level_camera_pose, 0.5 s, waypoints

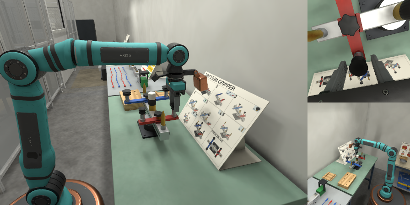R 84 341 715, 0 100 0, -23 0 97, 50. Camera 513, -1 41 91, 100 2 0
R521585429500600500477500597050

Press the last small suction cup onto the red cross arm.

R520574428500600500477500597050
